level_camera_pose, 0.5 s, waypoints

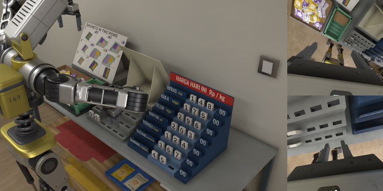R -163 946 1268, 13 98 12, 71 -1 -71, 37. L -393 573 1613, 0 100 0, 88 0 -47, 110. Base. Camera 1043, -1 53 85, 100 2 0
R459737567513598512571499429037 L402643653500600500588500453110 B500500500

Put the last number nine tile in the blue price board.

R426738603512599512570500429037
